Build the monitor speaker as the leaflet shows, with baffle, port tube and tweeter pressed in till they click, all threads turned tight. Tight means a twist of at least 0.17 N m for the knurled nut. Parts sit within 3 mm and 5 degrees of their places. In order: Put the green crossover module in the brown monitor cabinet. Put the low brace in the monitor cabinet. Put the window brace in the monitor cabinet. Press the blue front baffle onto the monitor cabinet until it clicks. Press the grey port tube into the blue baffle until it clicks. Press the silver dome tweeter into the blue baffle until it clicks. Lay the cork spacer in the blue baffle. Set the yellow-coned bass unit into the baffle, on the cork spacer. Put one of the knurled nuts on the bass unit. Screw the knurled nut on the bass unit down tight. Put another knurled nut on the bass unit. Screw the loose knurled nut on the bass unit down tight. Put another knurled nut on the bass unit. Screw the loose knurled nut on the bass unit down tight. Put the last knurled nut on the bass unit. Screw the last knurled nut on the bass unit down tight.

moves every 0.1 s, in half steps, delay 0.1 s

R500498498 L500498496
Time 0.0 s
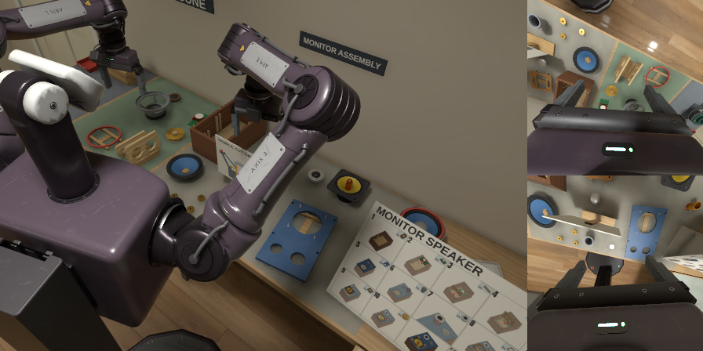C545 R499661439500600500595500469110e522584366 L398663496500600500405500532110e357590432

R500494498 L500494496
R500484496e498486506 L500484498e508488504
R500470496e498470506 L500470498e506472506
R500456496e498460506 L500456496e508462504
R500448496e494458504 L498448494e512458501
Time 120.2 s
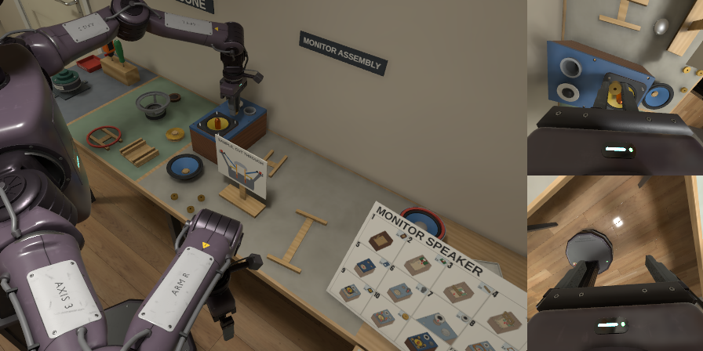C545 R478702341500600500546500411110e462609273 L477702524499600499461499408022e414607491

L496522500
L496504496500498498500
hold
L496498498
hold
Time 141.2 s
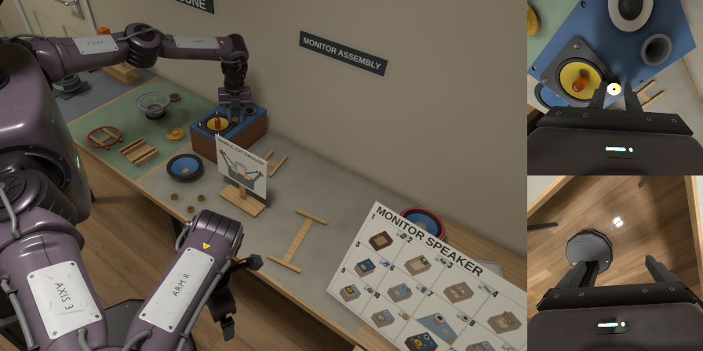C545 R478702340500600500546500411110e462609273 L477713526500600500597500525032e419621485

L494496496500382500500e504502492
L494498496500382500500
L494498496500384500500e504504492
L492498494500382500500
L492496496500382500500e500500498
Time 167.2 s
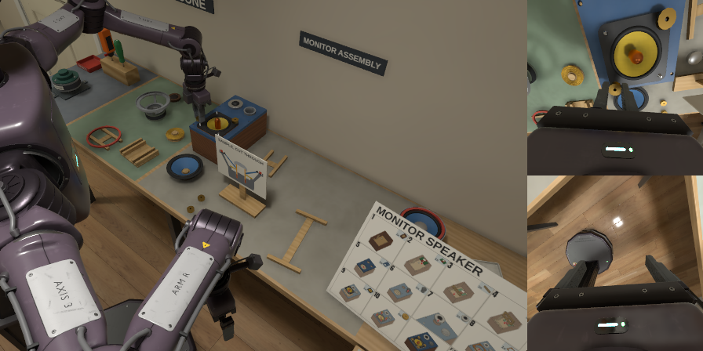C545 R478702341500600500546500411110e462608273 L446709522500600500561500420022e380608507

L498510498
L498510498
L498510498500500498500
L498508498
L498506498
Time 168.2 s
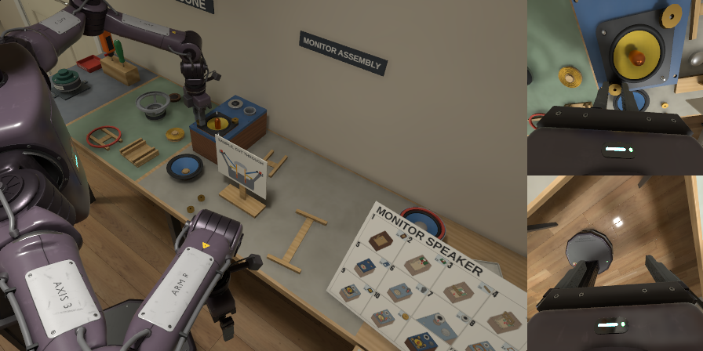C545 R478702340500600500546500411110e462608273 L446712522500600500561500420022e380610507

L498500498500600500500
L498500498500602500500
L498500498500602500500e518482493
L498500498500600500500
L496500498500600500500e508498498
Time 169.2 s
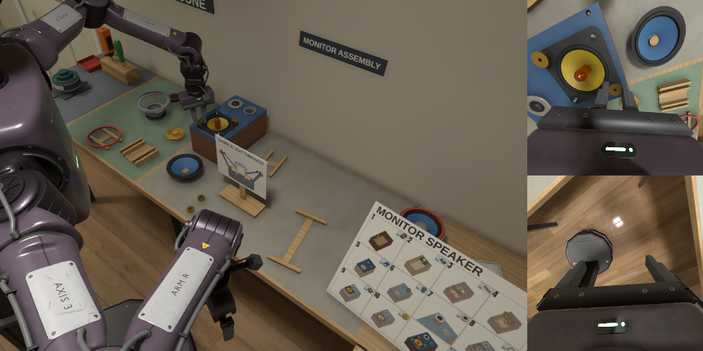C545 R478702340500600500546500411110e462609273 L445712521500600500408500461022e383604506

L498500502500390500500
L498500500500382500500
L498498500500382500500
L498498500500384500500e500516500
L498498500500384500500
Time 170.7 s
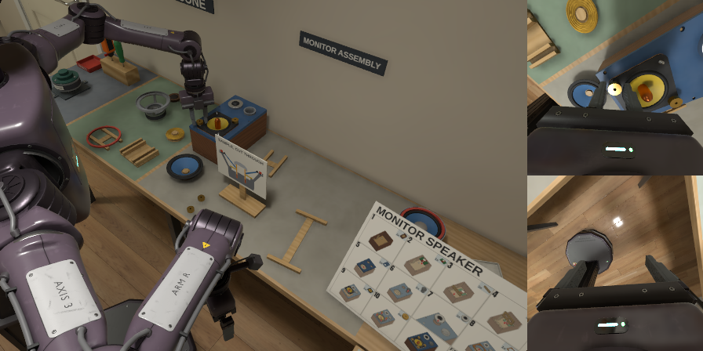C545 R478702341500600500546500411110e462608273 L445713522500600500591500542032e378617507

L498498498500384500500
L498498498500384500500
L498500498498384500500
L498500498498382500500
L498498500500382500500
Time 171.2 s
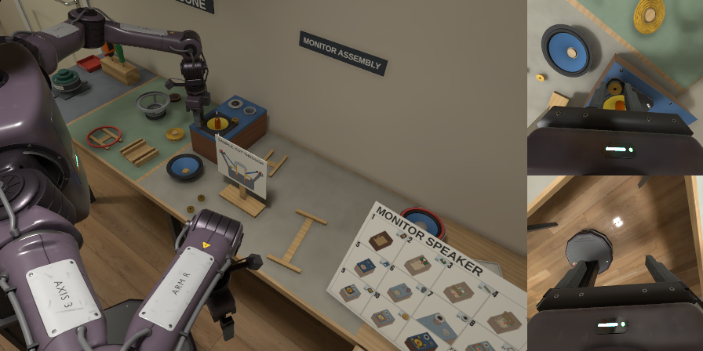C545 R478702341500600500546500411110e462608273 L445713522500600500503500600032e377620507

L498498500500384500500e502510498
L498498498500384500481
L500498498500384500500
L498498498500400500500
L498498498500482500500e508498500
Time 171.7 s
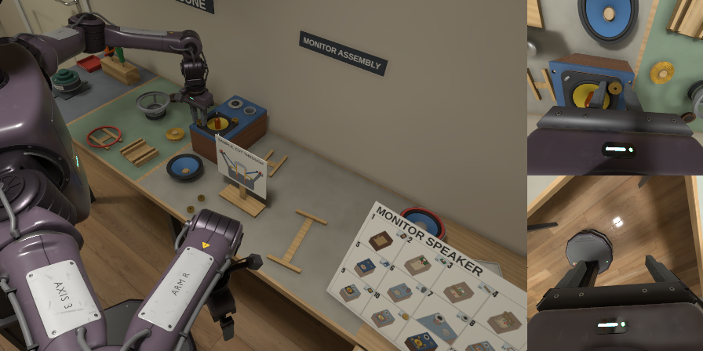C545 R478702341500600500546500411110e462609273 L445713522500600500411500546032e376624506

L498498498500570500500
L498498498500610500500
L498498498500616500500
L498498498500616500500
L498498498500618500500e510482502
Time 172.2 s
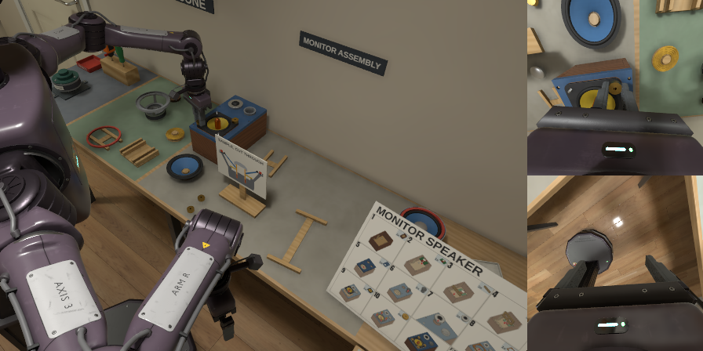C545 R478702341500600500546500411110e462609273 L445713522500600500445500583022e377622506

L498498500500618500500
L496498500500616500500
L496498500500618500500
L498498500500618500500
L498498500500616500500
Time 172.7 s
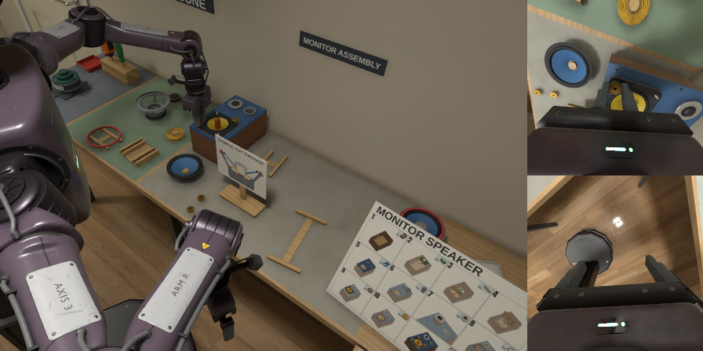C545 R478702340500600500546500411110e462609273 L445713522500600500552500586022e377619507

L498498502500616500500e512484499
L498498502500618500500
L498498502500618500500
L498498502500616498500
L498498502500616498500
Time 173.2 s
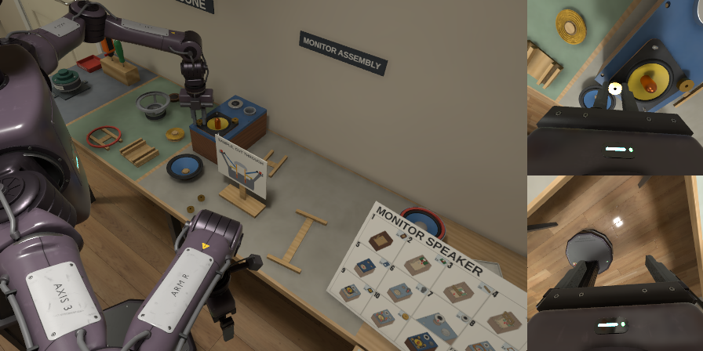C545 R478702340500600500546500411110e462609273 L445713521500600499600500491022e379615507

L500498502502616498500e510484500
L500498502502616498500
L500498502500618498500
L500498502500618498500e514480499
L500498500500616498500
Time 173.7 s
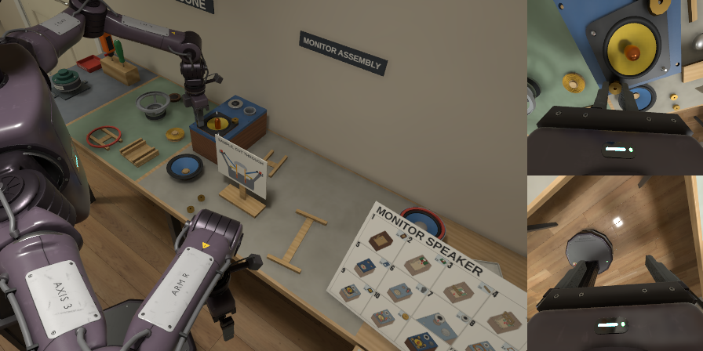C545 R478702340500600500546500411110e462609273 L445713522500600500535500406022e380611507

L500498500500618498500
L500498500500618498500
L500500500500616500510
L500498500500616500500
L500498498500610498500
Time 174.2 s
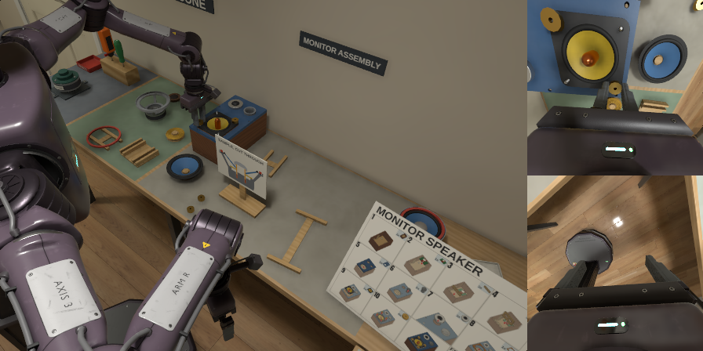C545 R478702341500600500546500411110e462608273 L445713522500600500431499427022e382606507

L500498498500568498500
L498498498500522500500
hold
L498498498500500500500
hold
hold
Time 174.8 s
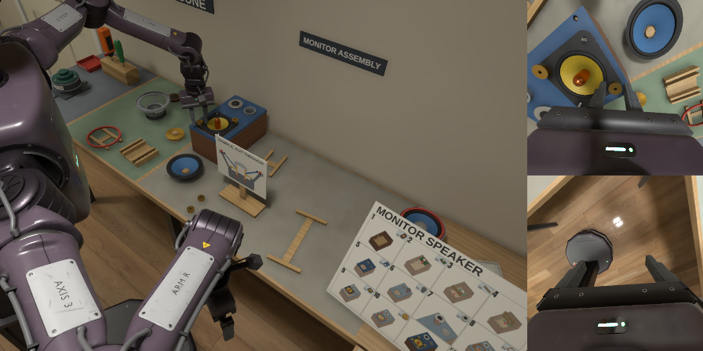C545 R478702341500600500546500411110e462608273 L445713522500600500404500472032e383604506

L498500500
L498500500500492500500
L498498498500450500500e502506500
L498498498500406500500
L498498498500388500500
L496498500500386500500
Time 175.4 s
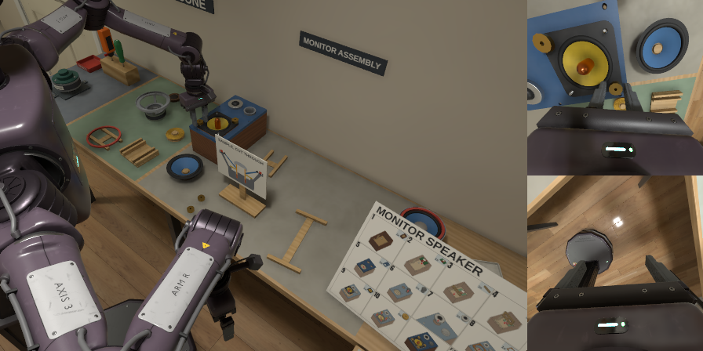C545 R478702341500600500546500411110e462609273 L446713522500600500428500430032e382606506

L496500500500384500500
L498500498500384500500e502516502
L498498498500384500500
L498498500500384500500
L498500500500384500500
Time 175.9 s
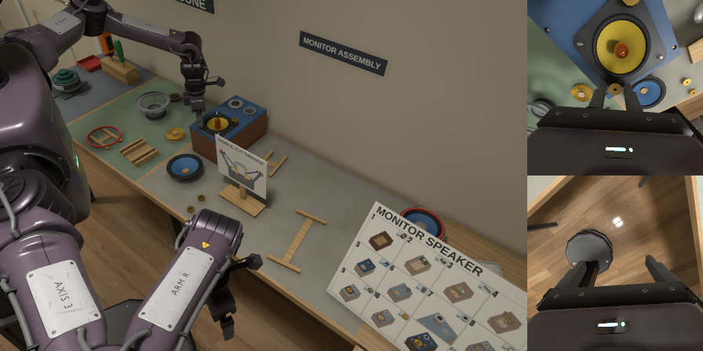C545 R478702341500600500546500411110e462609273 L445713522500600500530500405032e380610507

L498498498500384500500
L498498498500384500500e506510500
L498498498500384500500
L498498498500384500500
L498500498500384500500
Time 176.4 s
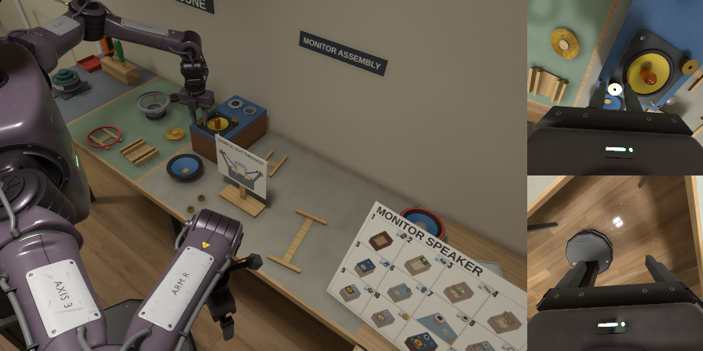C545 R478702341500600500546500411110e462608273 L445713522500600500599500485032e378614507

L498500498500384500500
L498498498500384500500
L498498500500384500500e504510498
L498498500500384500500
L498498498500384500500
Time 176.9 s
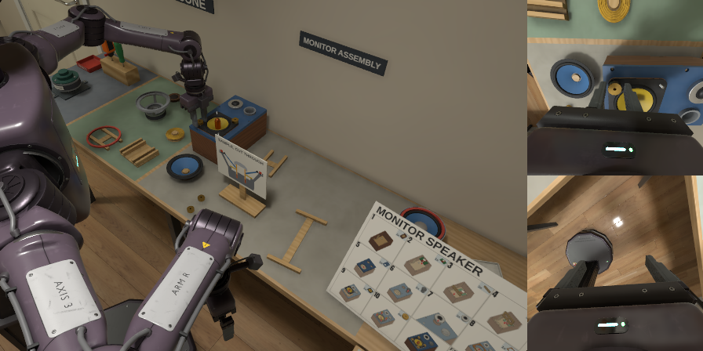C545 R478702341500600500546500411110e462608273 L445713522500600500557500582032e377618507

L498500498498384500500
L498500498498384500500
L498498498500384500500e504510498
L498498498500384500500
L498498498500384500481
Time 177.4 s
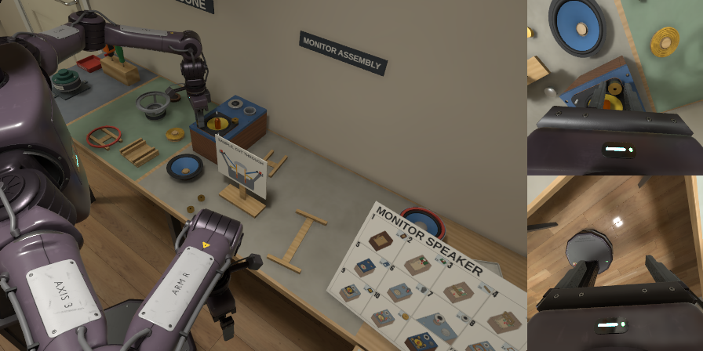C545 R478702341500600500546500411110e462608273 L445713522500600500452500588032e377622506

L498498498500384500500
L498498498500402500500e504506498
L498500498500484500500
L498498500500570500500
L498498500500610500500
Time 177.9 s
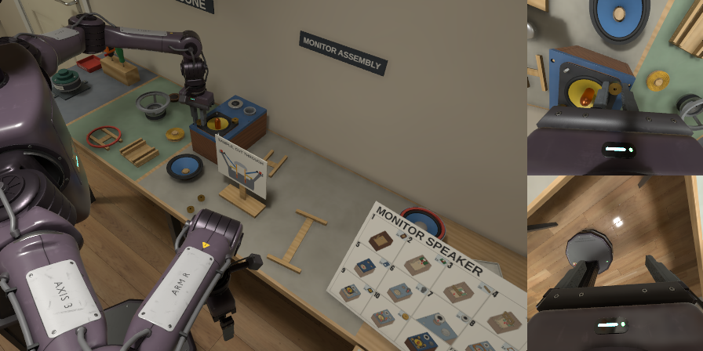C545 R478702341500600500546500411110e462609273 L445713522500600500411500546022e376624506

L498498500500618500500
L498498500500616500500e510484502
L498498500500616500500
L498498500500618500500
L498498500500618500500
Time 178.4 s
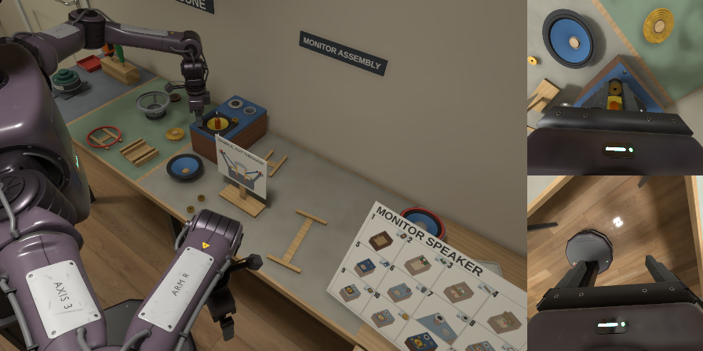C545 R478702340500600500546500411110e462609273 L445713522500600500502500600022e377621507

L498498500500618500500
L498498500500616500500e508484500
L498498500500616500500
L498498500500616500500
L498498500500618500500
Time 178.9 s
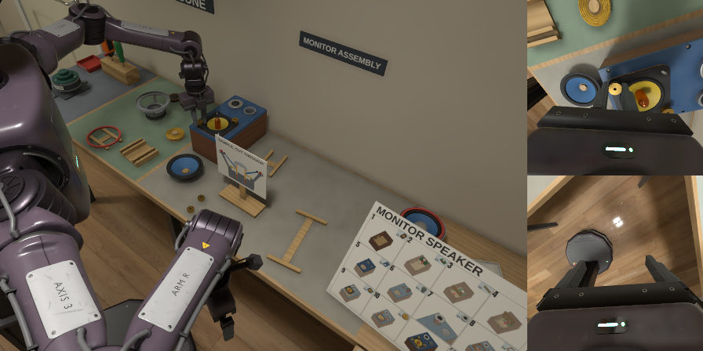C545 R478702340500600500546500411110e462609273 L445713522500600500591500542022e378617507

L498498500500618500500
L498498500500616500500e512484499
L498498500500618500500
L498498500500618500500
L500498500500616500500
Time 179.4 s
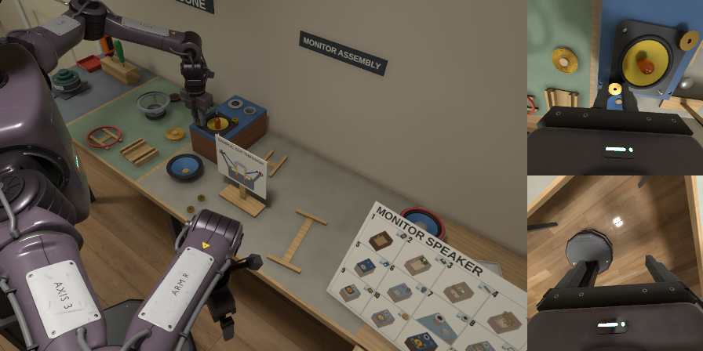C545 R478702340500600500546500411110e462609273 L445713522500600500577500436022e379613507

L500498500500616500500e514484497
L500498500500618500500
L500498500500618500500
L500498500500616500500e516480497
L500498500500616500500
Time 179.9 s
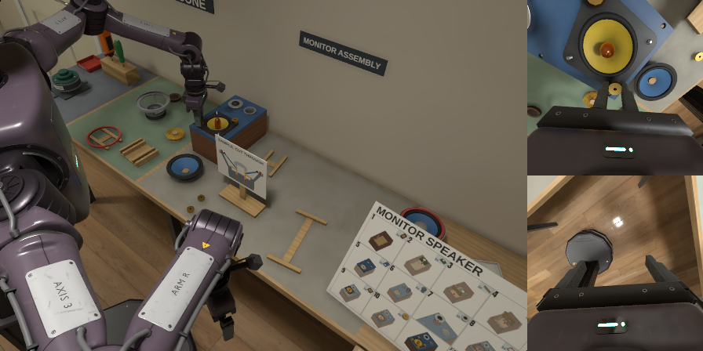C545 R478702340500600500546500411110e462608273 L445713522500600500476500403022e381609507

L500498500500618500510
L500498500500618500500
L498498500500600500500
L498498500500518500500
L498500496500430500500
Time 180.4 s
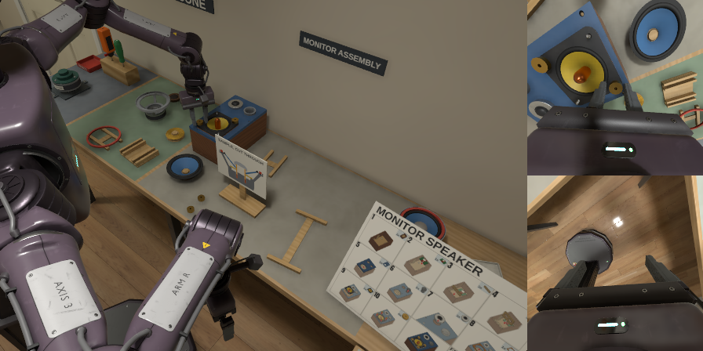C545 R478702341500600500546500411110e462608273 L445713522500600500406500465032e383604506

L498500498500390500500
L496500498500382500500e500514500
L496498498500382500500
L498496498500384498500
L498498500500384500500
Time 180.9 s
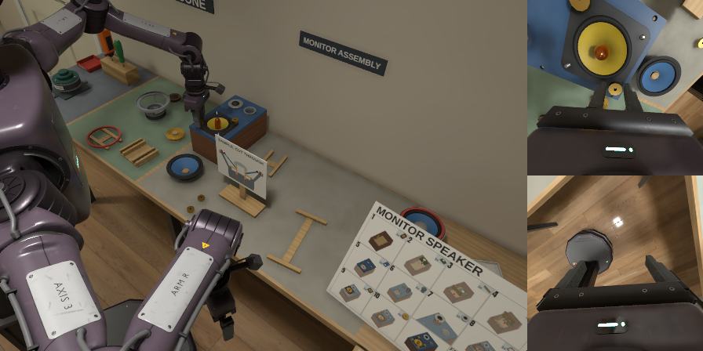C545 R478702341500600500546500411110e462609273 L446713522500600500483500402032e381608507

L498500500500382500500
L498500498500382500500
L498500498500384500500
L498498498500384500500e500512498
L498498498500384500500
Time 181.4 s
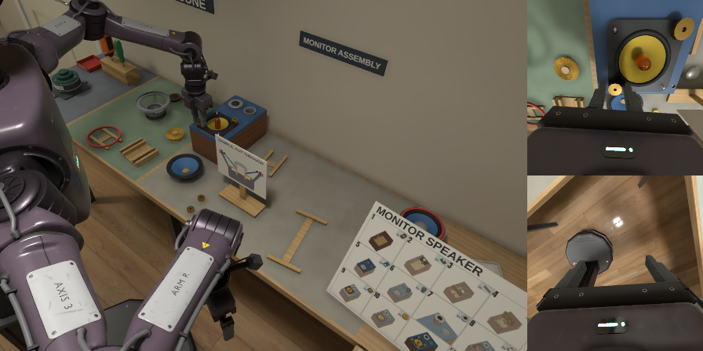C545 R478702341500600500546500411110e462609273 L445713522500600500581500442032e379614507

L498498498500384500500
L498500498500382500500
L498498500500382500500
L498498500500384500500e502508498
L498498498500384500500
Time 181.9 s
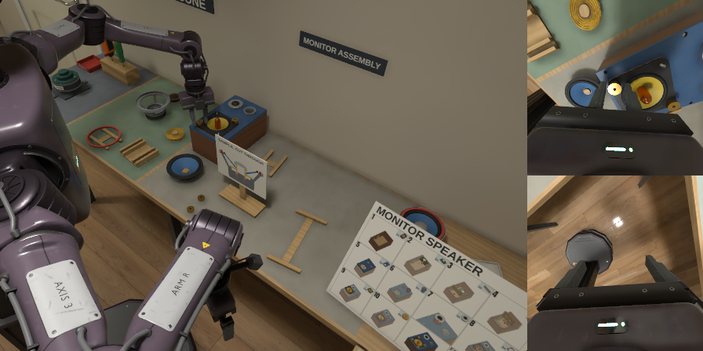C545 R478702341500600500546500411110e462609273 L445713522500600500588500548032e378618507

L498498498500384500500
L498500498500382500500
L498500498500382500500
L498498498500384500500
L498498498500384500500e506508498
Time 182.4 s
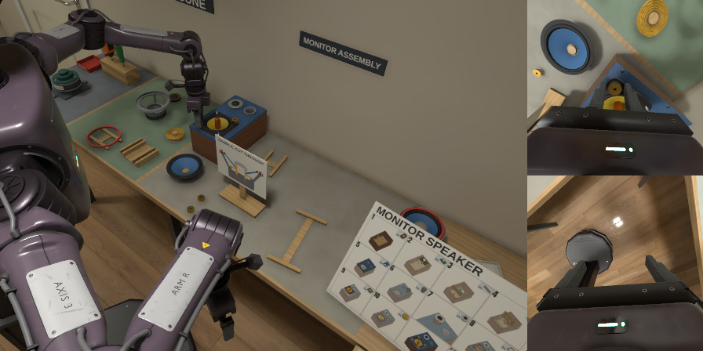C545 R478702341500600500546500411110e462609273 L445713522500600500495500600032e377621507

L498498498500382500500
L498498500500382500481
L498498498500384500500
L498498498500392498500
L498500498500432498500
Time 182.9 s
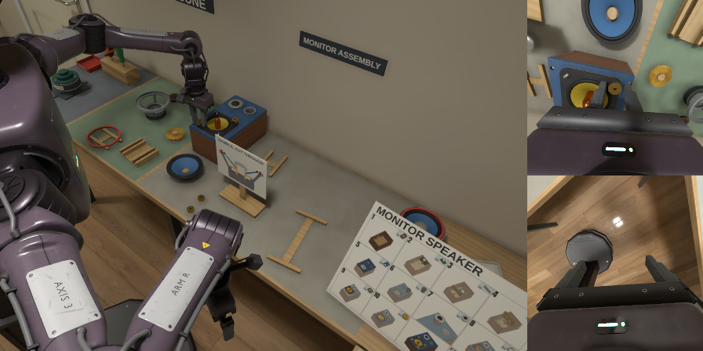C545 R478702341500600500546500411110e462609273 L445713522500600500409500540032e376624506

hold
hold
L498498498500500500500
hold
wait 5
L498498498500548500500e510490502
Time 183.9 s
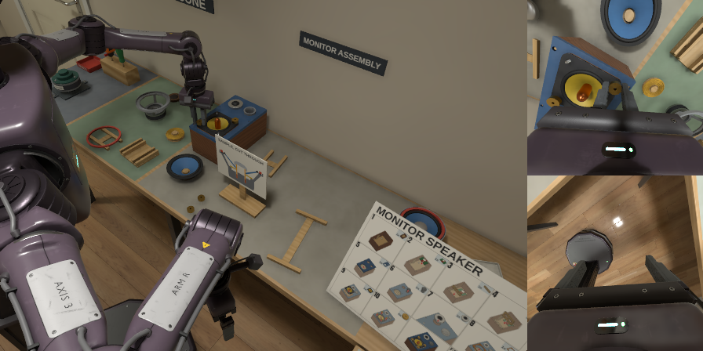C545 R478702341500600500546500411110e462609273 L445713522500600500402500521022e376625506

L498498498500596500500
L498498498500612500500
L498498498500612500500
L498498498500612500500
L498498498500614500500e512484501
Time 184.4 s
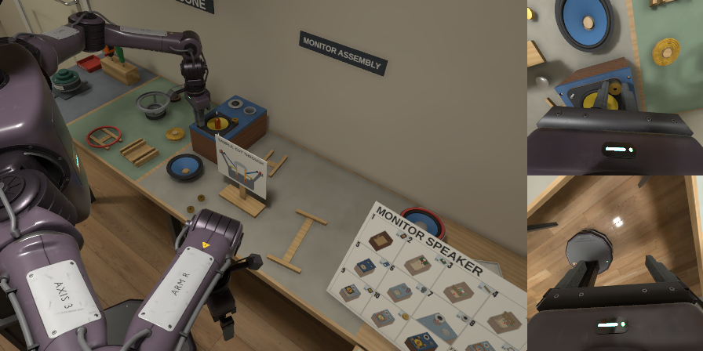C545 R478702341500600500546500411110e462609273 L445713522500600500456500590022e376623506

L498498498500614500500
L498498498500614500500
L498498498500614500500
L498498498500612500500
L498498498500612500500
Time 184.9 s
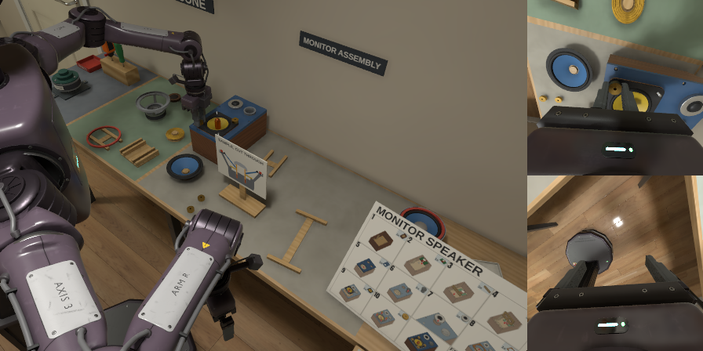C545 R478702341500600500546500411110e462609273 L445713522500600500559500581022e377619507

L498498498500614500500e510484500
L498498498500614500500
L498498498500612500500
L498498498500612500500
L498498498500614498500
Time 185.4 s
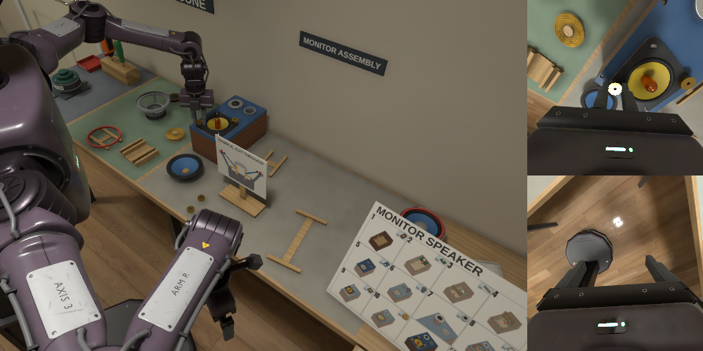C545 R478702341500600500546500411110e462609273 L445713522500600500599500486022e378616507

L498498498500614498500e508484500
L498498498500612500500
L500498498500612500500
L500498498500614500500
L500498498500614498500
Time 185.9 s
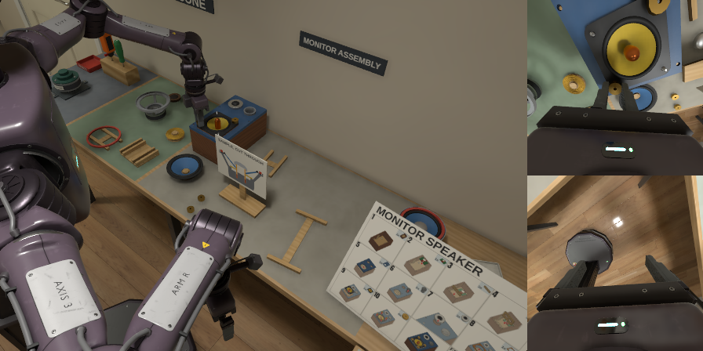C545 R478702341500600500546500411110e462608273 L445713522500600500535500406022e380612507

L500498498500614498500e512480499
L500498498500612500500
L500498498500612500510
L500498498500614500500
L498498498500598500500
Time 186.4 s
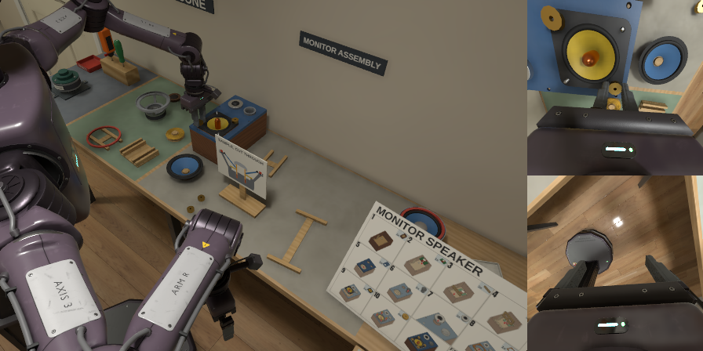C545 R478702341500600500546500411110e462608273 L445713522500600500433500426022e382607507

L498498498500516500500
L498498498500428500500
L496498500500388500500
L496500500500382500500e500514500
L498500500500384500500
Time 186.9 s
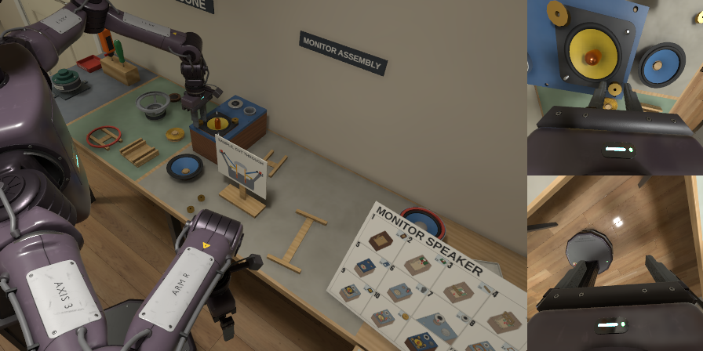C545 R478702340500600500546500411110e462608273 L445713522500600500459500409032e381608507

L498498498500384500500
L498498498500382500500
L498498498500382500500
L498498498500384500500
L496500500500384500500
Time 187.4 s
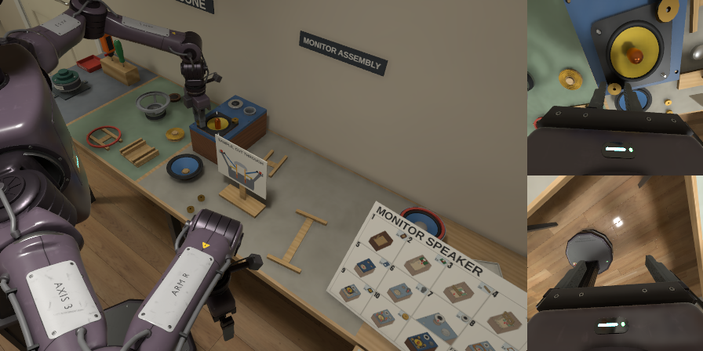C545 R478702341500600500546500411110e462609273 L445713522500600499564500423032e379613507

L498500500500382500500e502508498
L498498498500382500500
L500498498500384500500
L498500498500384500500
L498498498500384500500
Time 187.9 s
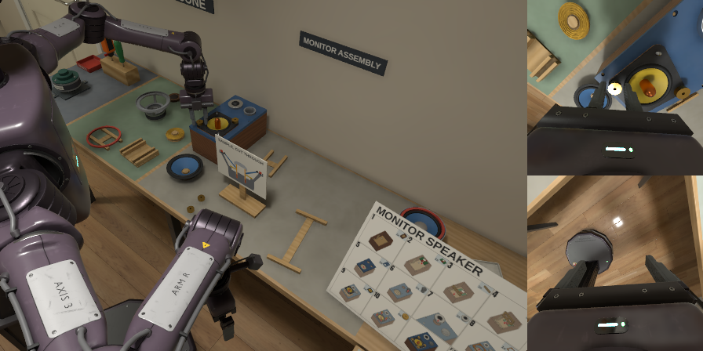C545 R478702341500600500546500411110e462609273 L445713522500600500597500524032e378616507

L498498498500382500500
L496498500500382500500
L498498500500384500500e504508498
L498498498498384500500
L500498498500384500500
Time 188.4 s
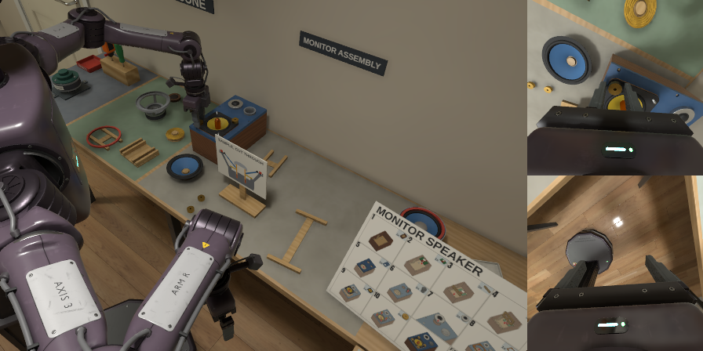C545 R478702341500600500546500411110e462609273 L445713522500600500521500598032e377620507

L498500498500384500500
L498500498500382500500
L496498498500382500500
L498498498500384500481e506506498
L498498500500384500500
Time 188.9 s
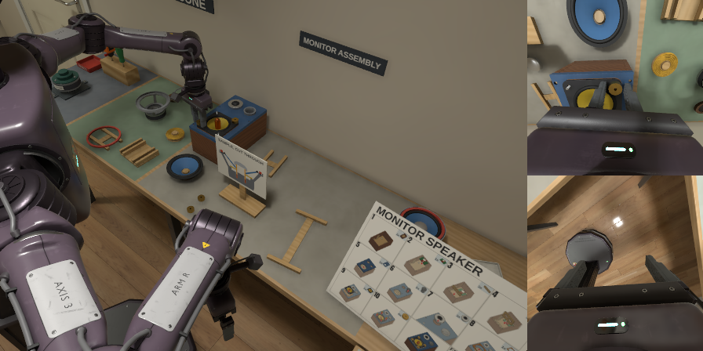C545 R478702341500600500546500411110e462609273 L445713522500600500421500561032e376624506

L500498498500400500500
L498500498498482500500
L498500498500570498500
L498500498500610498500
L498500498500618500500
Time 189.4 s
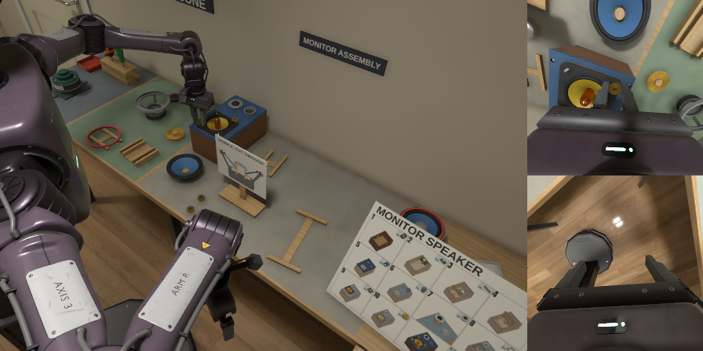C545 R478702341500600500546500411110e462609273 L445713522500600500412500548022e376625506

L498500498500618500500e510484502
L498500498500616500500
L498500498500616500500
L498500498500618500500
L498500498500618500500
